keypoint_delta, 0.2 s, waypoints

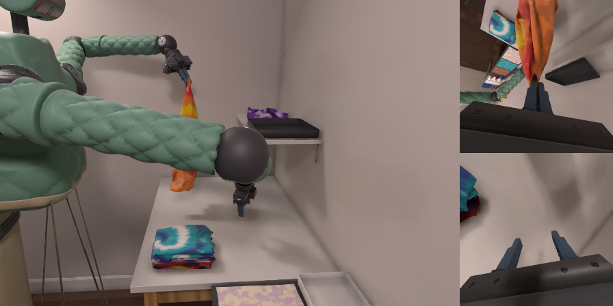R 67 558 1181, 6 91 40, 36 -39 84, 60. L -178 93 1434, 49 72 -48, 79 -14 59, 3. Base. Camera 1472, 1 27 96, 100 -2 0

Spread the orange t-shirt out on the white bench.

R471489474486489547511473523 L495505491505504516515501517 B500499500
